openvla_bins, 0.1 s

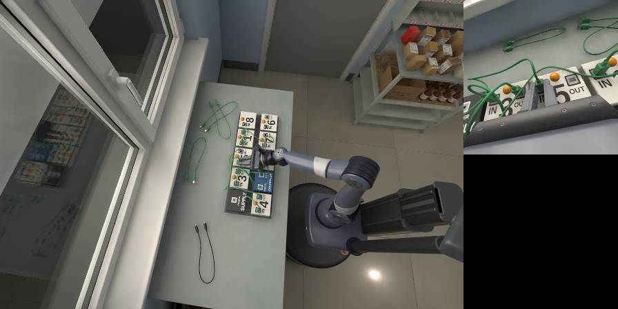R 48 36 1174, -81 12 58, 14 -92 37, 15. Base. Camera 1935, -1 -38 -93

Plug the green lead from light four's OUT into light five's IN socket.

128 127 127 128 129 128 74 128 128 128
